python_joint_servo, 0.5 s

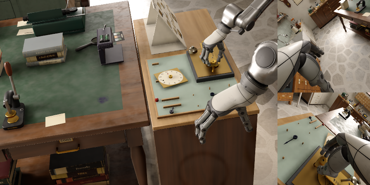R joints -13 97 -21 113 67 -21 22, 478 -574 96, -1 0 -100, 98 20 -1, 35, tips 14 25 134, 25 76 135, 7 76 135, -11 43 71. L joints 73 66 -42 121 70 -96 65, 633 236 435, 0 0 -100, -100 0 0, 104, tips 9 10 133, 25 -112 135, 6 -113 135, -11 -113 131. Torso joints 735. Base. Camera 830 1004 1172, 1 -80 -60, -99 9 -13
right.servo_j([-0.231, 1.690, -0.360, 1.976, 1.172, -0.368, 0.389])
right.gripper.move(0.035)
right.move_thumb(0.014, 0.025, 0.134)
right.move_index(0.025, 0.076, 0.135)
right.move_middle(0.007, 0.076, 0.135)
right.move_ring(-0.011, 0.043, 0.071)
left.servo_j([1.281, 1.149, -0.732, 2.103, 1.217, -1.672, 1.132])
left.gripper.move(0.104)
left.move_thumb(0.009, 0.010, 0.133)
left.move_index(0.025, -0.112, 0.135)
left.move_middle(0.006, -0.113, 0.135)
left.move_ring(-0.011, -0.113, 0.131)
torso.move(0.735)
base.move(0.000, 0.000, 0.000)

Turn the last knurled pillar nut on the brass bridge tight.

right.servo_j([-0.027, 1.576, -0.280, 1.724, 2.051, -0.798, -0.929])
left.servo_j([1.279, 1.149, -0.733, 2.104, 1.216, -1.671, 1.133])
base.move(0.000, 0.000, -0.001)
